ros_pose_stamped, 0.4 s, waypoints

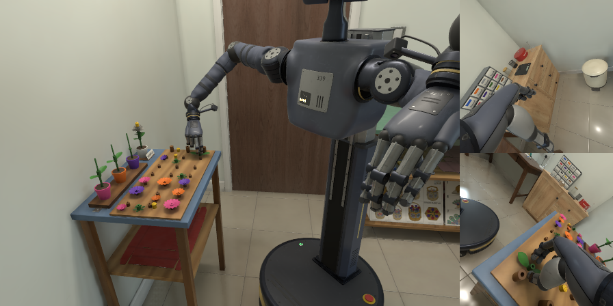R 297 -494 37, 2 4 -100, 44 90 4, 22, tips 15 28 124, 24 66 125, 6 66 125, -10 40 66, -21 39 59. L 423 440 360, 0 0 -100, -100 0 0, 96, tips 15 12 123, 21 -106 124, 4 -106 125, -13 -107 122, -28 -104 102. Base. Camera 803 624 588, -46 -78 -43, -85 53 -5
right_pose: {position: {x: 0.2973, y: -0.4937, z: 0.0371}, orientation: {x: 0.224, y: 0.974, z: 0.022, w: 0.003}}
right_gripper: {position: 0.0224}
right_thumb: {thumb_x: 0.0153, thumb_y: 0.0283, thumb_z: 0.1243}
right_index: {index_x: 0.0235, index_y: 0.0656, index_z: 0.1252}
right_middle: {middle_x: 0.0062, middle_y: 0.0657, middle_z: 0.1252}
right_ring: {ring_x: -0.0096, ring_y: 0.0396, ring_z: 0.0656}
right_little: {little_x: -0.0213, little_y: 0.0392, little_z: 0.0594}
left_pose: {position: {x: 0.4233, y: 0.4402, z: 0.3599}, orientation: {x: 0.707, y: -0.707, z: 0.000, w: 0.000}}
left_gripper: {position: 0.0960}
left_thumb: {thumb_x: 0.0150, thumb_y: 0.0120, thumb_z: 0.1231}
left_index: {index_x: 0.0211, index_y: -0.1057, index_z: 0.1242}
left_middle: {middle_x: 0.0040, middle_y: -0.1062, middle_z: 0.1253}
left_ring: {ring_x: -0.0126, ring_y: -0.1069, ring_z: 0.1215}
left_little: {little_x: -0.0282, little_y: -0.1044, little_z: 0.1022}
base: {forward: 0.0000, left: 0.0000, turn_left: 0.000}

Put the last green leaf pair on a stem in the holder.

right_pose: {position: {x: 0.2973, y: -0.4937, z: 0.0291}, orientation: {x: 0.226, y: 0.974, z: 0.021, w: 0.003}}
right_gripper: {position: 0.0067}
right_thumb: {thumb_x: 0.0154, thumb_y: 0.0362, thumb_z: 0.1244}
right_index: {index_x: 0.0235, index_y: 0.0572, index_z: 0.1253}
right_middle: {middle_x: 0.0061, middle_y: 0.0569, middle_z: 0.1252}
right_ring: {ring_x: -0.0096, ring_y: 0.0397, ring_z: 0.0657}
right_little: {little_x: -0.0210, little_y: 0.0393, little_z: 0.0593}
left_pose: {position: {x: 0.4228, y: 0.4405, z: 0.3599}, orientation: {x: 0.707, y: -0.707, z: 0.000, w: 0.000}}
base: {forward: 0.0000, left: -0.0001, turn_left: 0.000}
